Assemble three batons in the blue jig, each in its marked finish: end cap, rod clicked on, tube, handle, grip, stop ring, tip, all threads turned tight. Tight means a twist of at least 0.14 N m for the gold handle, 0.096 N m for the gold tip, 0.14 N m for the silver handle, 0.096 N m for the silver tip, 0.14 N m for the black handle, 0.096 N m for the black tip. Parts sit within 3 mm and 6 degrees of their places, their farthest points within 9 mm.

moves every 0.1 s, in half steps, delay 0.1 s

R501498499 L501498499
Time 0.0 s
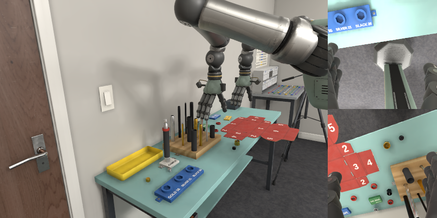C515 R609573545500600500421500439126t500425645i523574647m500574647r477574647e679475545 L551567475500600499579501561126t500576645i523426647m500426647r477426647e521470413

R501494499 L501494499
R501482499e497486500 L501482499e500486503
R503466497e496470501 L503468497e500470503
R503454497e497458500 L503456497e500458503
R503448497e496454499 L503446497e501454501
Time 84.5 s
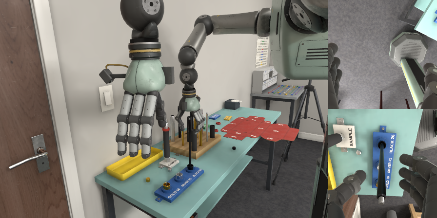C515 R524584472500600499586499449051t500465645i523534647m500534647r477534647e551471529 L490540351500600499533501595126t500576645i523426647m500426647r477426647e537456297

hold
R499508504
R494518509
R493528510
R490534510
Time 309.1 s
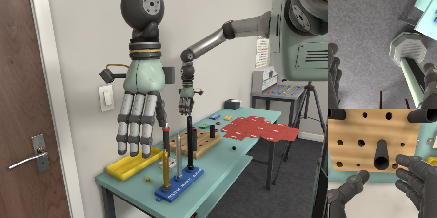C515 R530588547500600500446500416041t500470645i523528646m500528646r477528647e592476561 L490540351500600499533501595126t500576645i523426647m500426647r477426647e537457297

R503546500
R503540500e479514493
R503528500e486512494
R503516500e489512497
R503508500e494506497
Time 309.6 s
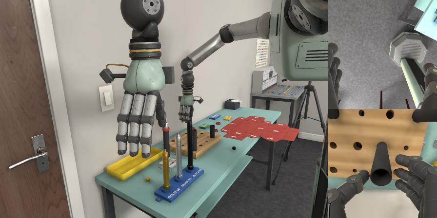C515 R530597547500600500446500416041t500470645i523528646m500528646r477528647e589480559 L490540351500600499533501595126t500576645i523426647m500426647r477426647e537457297

hold
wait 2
R503498497t500503500i500497500m500497500r500497500
Rt500504500i500495500m500495500r500495500e503508500
R503498497t500504500r500495500
Rt500504500i500496500m500495500r500495500e500512500
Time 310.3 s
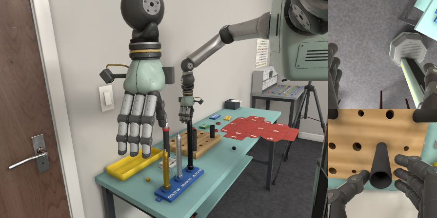C515 R530598547499600500446500416035t500473645i523525646m500525646r477525647e590481560 L490540351500600499533501595126t500576645i523426647m500426647r477426647e537457297

Rt500504500i500496500m500495500r500495500
Rt500504500i500496500m500495500r500495500
Rt500504500i500496500m500495500r500495500
Rt500499500i500496500m500499500r500495500
Ri500496500m500501500r500495500
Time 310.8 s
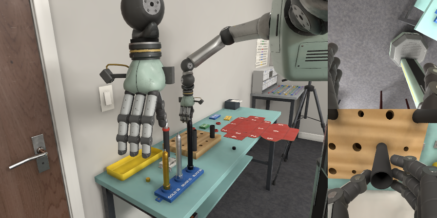C515 R530598547500600500446500416026t500477645i523520646m500520647r477518647e590482560 L490540351500600499533501595126t500576645i523426647m500426647r477426647e537457297

Ri500496500r500495500
Ri500496500r500495500
Ri500496500r500495500
Ri500496500r500495500
Ri500496500r500495500
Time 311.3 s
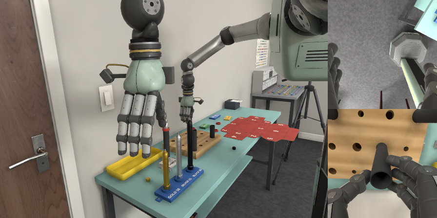C515 R530598547500600500446500416028t500475645i523514646m500521647r477511647e590482560 L490540351500600499533501595126t500576645i523426647m500426647r477426647e537457297

Ri500495500r500495500
Rt500506499i500498499m500497499r500497499
Rt500517494i500493497m500491497r500493496
R503496500t500520493i500492496m500489497r500492496
R503486500t500519492i500489495m500489497r500493496
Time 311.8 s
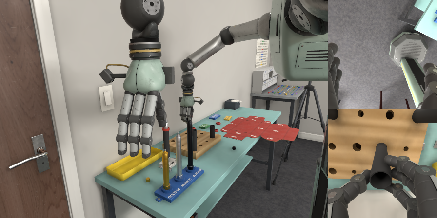C515 R530598547500600500446500416022t500479644i523512647m500520646r477501644e590482560 L490540351500600499533501595126t500576645i523426647m500426647r477426647e537457297

R503472500t500521491i500486494m500486496r500494497
R501450499t500524489i500483493m500483494r500494497
R501426496t500523489r500496498
R501404484t500524488i500481492m500481493r500496498
R498388470t500527486i500479490m500478492r500496498e504446499
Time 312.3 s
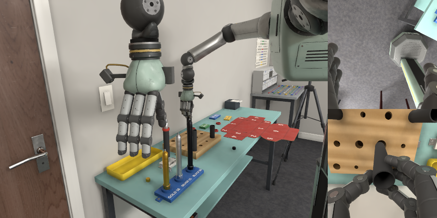C515 R530585546499600500446500416021t500481643i523513647m500520647r477494640e595475562 L490540351500600499533501595126t500576645i523426647m500426647r477426647e537457297

R497388455t500530484i500476489m500476491r500495498e493444493
R491394438t500533481i500474487m500474489r500494497e489452492
R488404421499500501500m500473489e479448485
R488412412e470430476
R490418408497500500500t500531482m500472488r500499500e464432471
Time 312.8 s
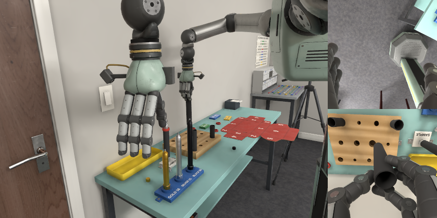C515 R528556530498600500446499416021t500483643i523513647m500521647r477488637e592459558 L490540351500600499533501595126t500576645i523426647m500426647r477426647e537457298

R488420407496500501500e464432465
R487422405496500501500e466438463
R488422404494500503500e467436456
R488426404e467438454
R488426404496500501500e464444451
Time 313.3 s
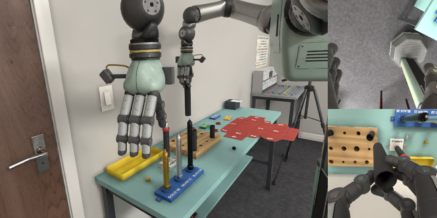C515 R524535504496600497446495416020t500483643i523513647m500521647r477487637e584441548 L490540351500600499533501595126t500576645i523426647m500426647r477426647e537457298

R487436405496500501500e464456451
R487444408
R491470424499500501500
R493490439
R497508463t500529485i500474487m500473488r500501500
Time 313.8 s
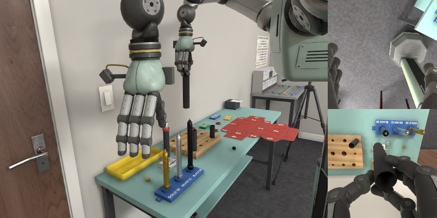C515 R520522480495600495447494416020t500483643i523513647m500521647r477487637e574433536 L490540351500600499533501595126t500576645i523426647m500426647r477426647e537457298

R500514486t500523489i500477489m500476490r500504502
Rt500520491i500479490m500478491r500506503
R504502501
hold
hold
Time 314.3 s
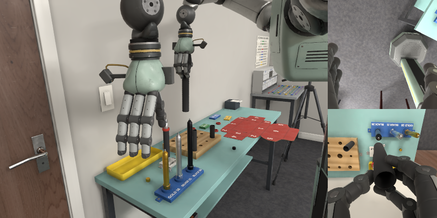C515 R520524476495600495446493416021t500482643i523513647m500521647r477492640e572434535 L490540351500600499533501595126t500576645i523426647m500426647r477426647e537457298

hold
hold
R504498504
hold
hold
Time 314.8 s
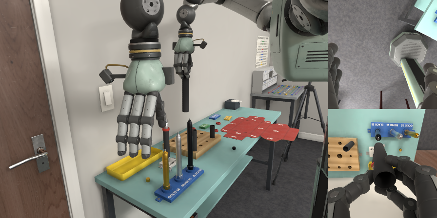C515 R520524476495600495447493416021t500482643i523513647m500521647r477493640e572434535 L490540351500600499533501595126t500576645i523426647m500426647r477426647e537457298

hold
hold
R506504500
R507508499497500500500
R508514497496500499500
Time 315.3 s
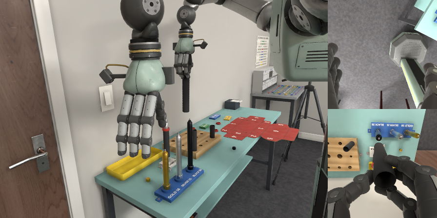C515 R520525476495600494446493416021t500482643i523513647m500521647r477493640e572435535 L490540351500600499533501595126t500576645i523426647m500426647r477426647e537457297

R511518497497500497500
R513522496497500497500
R511520494
R510514496499500499500e496504501
R507510499499500499500e497502500
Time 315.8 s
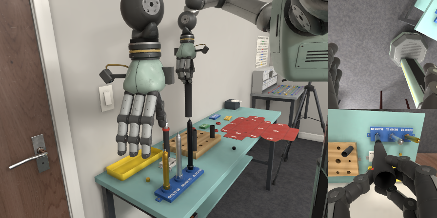C515 R522530475498600492446492416021t500482643i523513647m500521647r477493640e571438536 L490540351500600499533501595126t500576645i523426647m500426647r477426647e537457297

R506512500e496506501
R504514501t500520492m500478491r500499500e494510503
R503512503e494508500
R503512503e494506500
R504510501
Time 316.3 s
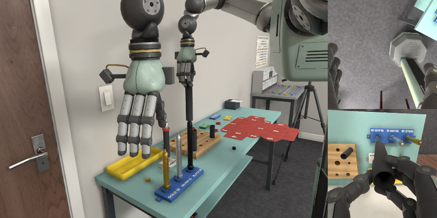C515 R522534475498600492446492416021t500481644i523512647m500520646r477492640e570439536 L490540351500600499533501595126t500576645i523426647m500426647r477426647e537457298

R503506500
hold
hold
hold
R504498504
R507498510
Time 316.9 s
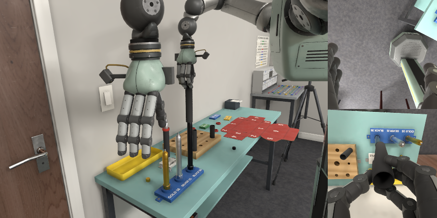C515 R522535474498600492446492416021t500481644i523512646m500520646r477492640e569440536 L490540351500600499533501595126t500576645i523426647m500426647r477426647e537457298

R509500511
R506504508
R503506503
R503508500
R503508500
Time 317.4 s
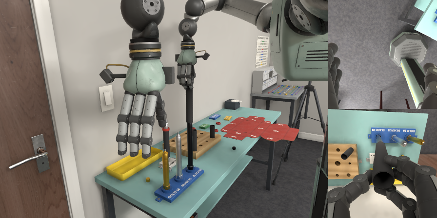C515 R523536476498600491446492416021t500481644i523512646m500520646r477492640e570441537 L490540351500600499533501595126t500576645i523426647m500426647r477426647e537457298

R504510501t500524489i500479490m500478491r500499499
R504498501t500530485i500476488m500475489r500496498
Rt500531483i500475487m500474488r500496497
hold
hold
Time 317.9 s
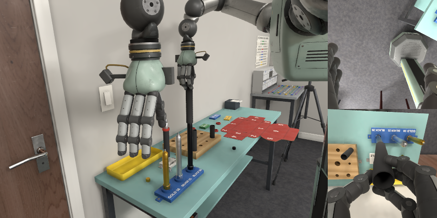C515 R523536476498600492446492416021t500481644i523512646m500520646r477488637e570441538 L490540351500600499533501595126t500576645i523426647m500426647r477426647e537457298

hold
hold
R504500501t500532483m500473488r500499500
R504504504
R504510504t500530484m500474488r500500501
R506516506t500524489i500478489m500477490r500503502
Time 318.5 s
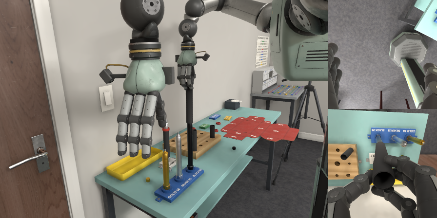C515 R523537476498600491446491416021t500482644i523512646m500520646r477488637e570441538 L490540351500600499533501595126t500576645i523426647m500426647r477426647e537457298

R506522506t500526487i500477488m500475489r500502501
R506526506t500530484i500475487m500473488r500500499
R506534506t500532483i500474487r500498498
R506540506t500535478i500478490m500477491
R506540506
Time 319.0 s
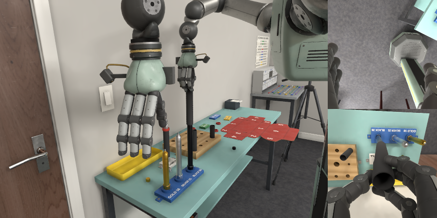C515 R523540476497600491446491416021t500482643i523512646m500520646r477488637e569444539 L490540351500600499533501595126t500576645i523426647m500426647r477426647e537456298

R504538504t500534479
R507534504
R506528506
hold
R506518506
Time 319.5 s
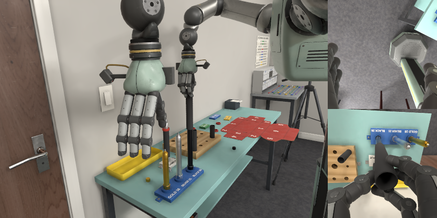C515 R523545476497600490446490416020t500484642i523514646m500522646r477488637e568447539 L490540351500600499533501595126t500576645i523426647m500426647r477426647e537456298

R507516504501500499500
hold
hold
R504520504
R504526504
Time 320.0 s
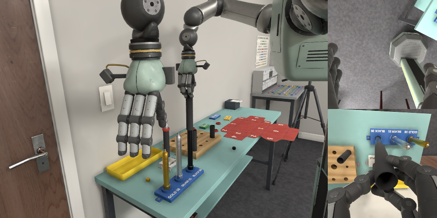C515 R523546476497599490447490416020t500484642i523514646m500523646r477488637e568447539 L490540351500600499533501595126t500576645i523426647m500426647r477426647e537456298

R506534503
R506542503
R504552501e477522489
R504562501e473528485
R504572499e472540489
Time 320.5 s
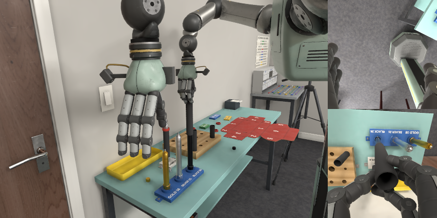C515 R523554475498599490446490416020t500485641i523514646m500523646r477488637e564451538 L490540351500600499533501595126t500576645i523426647m500426647r477426647e537456298

R506576500t500531482e472544489
R506578503e473544487
R504580504
R507580504
R507580504
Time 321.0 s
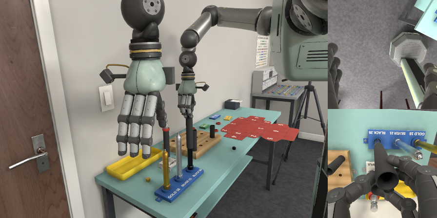C515 R523571475498599490446490416020t500485641i523515647m500523646r477488637e560461537 L490540351500600499533501595126t500576645i523426647m500426647r477426647e537456298

R506580506
R506580506
R506574506e480542483
R506568506
R507558507
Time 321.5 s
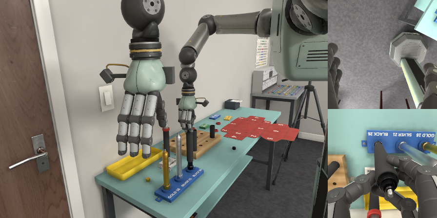C515 R523586474498599490446490416020t500485641i523515647m500523646r477488637e556471535 L490540351500600499533501595126t500576645i523426647m500426647r477426647e537456298

R509548508
R509538508
R509532508
R509528508
hold
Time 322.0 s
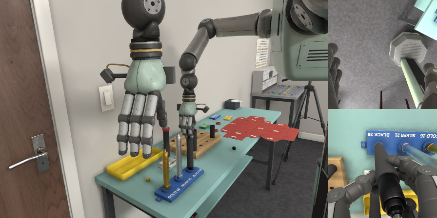C515 R523590475497599489446490416020t500486641i523515647m500524646r477488637e556474535 L491540351500600499533501595126t500576645i523426647m500426647r477426647e537456298

hold
R500500503500500500500
hold
hold
hold
